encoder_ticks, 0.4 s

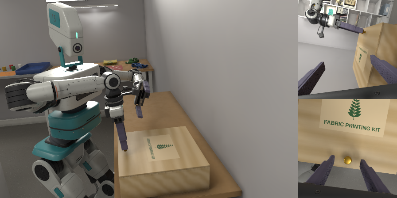R joints 123 51 -112 106 -72 83 22, 458 -234 147, 10 5 -99, 49 -87 0, 71. L joints 52 67 -63 135 -119 8 -58, 435 33 213, 47 -88 -7, -31 -9 -95, 128. Torso joints 268. Base. Camera 915 -1036 642, -37 87 -33, 93 37 -5
3453,2625,774,3256,1233,2995,2300,71,2644,2813,1331,3583,690,2138,1390,128,268,0,0,2048

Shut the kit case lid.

3508,2628,813,3210,1295,3105,2269,95,2643,2813,1333,3583,689,2139,1391,128,268,0,0,2048
